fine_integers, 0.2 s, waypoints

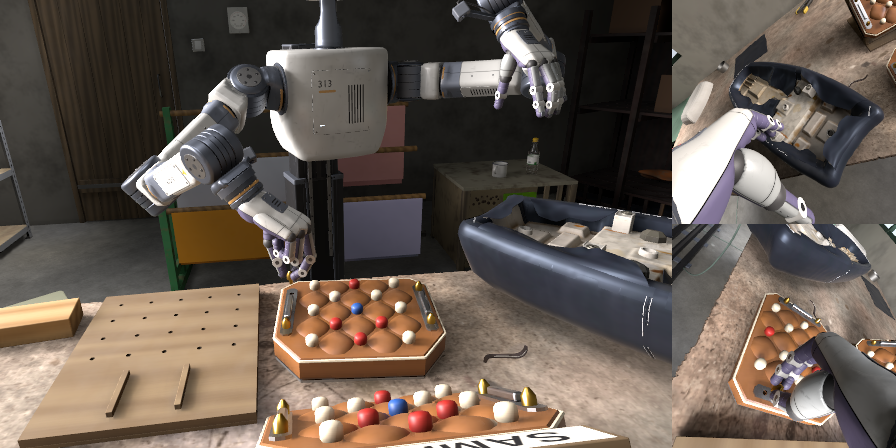R 575 -288 86, 0 0 -100, 53 85 0, 5, tips 15 35 125, 24 54 125, 7 57 126, -10 41 60, -21 40 55. L 541 188 311, 0 0 -100, -100 0 0, 96, tips 15 12 123, 21 -106 124, 4 -106 125, -13 -107 122, -28 -104 102. Base. Camera 1253 -477 436, -86 35 -36, 38 92 -2
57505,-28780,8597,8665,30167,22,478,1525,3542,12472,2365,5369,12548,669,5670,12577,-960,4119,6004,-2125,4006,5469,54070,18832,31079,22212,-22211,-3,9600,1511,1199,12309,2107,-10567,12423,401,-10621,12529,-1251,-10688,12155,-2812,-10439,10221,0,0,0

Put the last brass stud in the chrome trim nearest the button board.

57471,-28873,7498,8697,30165,27,0,1525,4142,12372,2291,5098,12451,633,5329,12441,-967,4133,5974,-2097,4005,5471,54105,18863,31044,22212,-22203,-5,9600,1511,1198,12309,2107,-10567,12423,400,-10621,12529,-1251,-10688,12155,-2812,-10439,10221,-1,-2,0
